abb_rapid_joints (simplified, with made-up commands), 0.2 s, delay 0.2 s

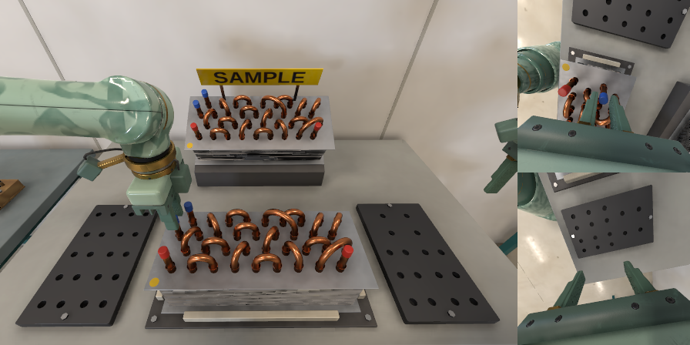R joints 108 76 -87 103 -130 126 -108, 444 -436 223, -1 0 -100, 100 1 -1, 70. L joints 121 38 -110 114 131 -93 9, 448 156 182, 0 0 -100, 100 1 0, 21. Torso joints 281. Base. Head 0 41. Camera 175 0 525, 76 0 -65, 0 -100 0
T_ROB_R: MoveAbsJ [108.4,76.5,-87.0,103.2,-130.0,126.4,-107.8], v10, fine, tool0;
T_ROB_R: g_MoveTo 70.3;
T_ROB_L: MoveAbsJ [121.2,38.4,-110.0,113.8,130.6,-92.9,9.2], v10, fine, tool0;
T_ROB_L: g_MoveTo 21.2;
Set_torso [280.7];
Set_base [0.0,0.0,0.0];
Set_head [0.0,40.6];

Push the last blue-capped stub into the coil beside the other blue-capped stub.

T_ROB_R: MoveAbsJ [108.4,76.5,-87.0,103.3,-130.0,126.4,-107.7], v10, fine, tool0;
T_ROB_L: MoveAbsJ [126.6,42.0,-109.2,113.9,137.7,-98.2,7.5], v150, fine, tool0;
T_ROB_L: g_MoveTo 42.8;
